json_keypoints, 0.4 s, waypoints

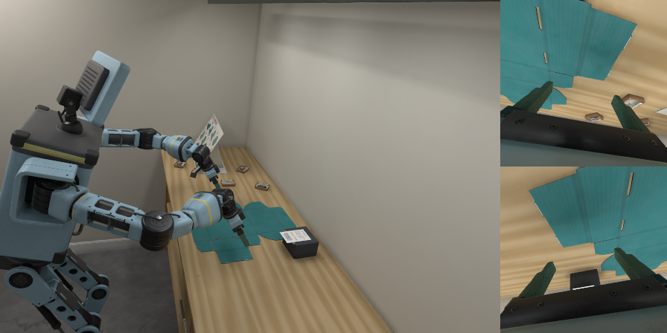R 691 -216 938, 47 0 -88, -1 100 -1, 110. L 688 203 942, 45 0 -89, -1 100 0, 110. Base. Camera 283 -1270 1754, 33 85 -41, 94 -32 10
{"right": {"points": [635.0, -215.1, 1044.5, 691.4, -280.5, 938.9, 690.6, -150.5, 937.9]}, "left": {"points": [633.4, 202.8, 1048.9, 687.0, 268.4, 941.8, 688.1, 138.4, 941.8]}, "base": [0.0, 0.0, 0.000]}

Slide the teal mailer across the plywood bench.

{"right": {"points": [690.5, -212.9, 1014.8, 746.8, -248.7, 908.8, 745.8, -176.9, 908.3]}, "left": {"points": [686.9, 203.1, 1016.7, 740.8, 238.1, 909.7, 741.4, 169.2, 909.6]}, "base": [0.0, -0.1, 0.000]}
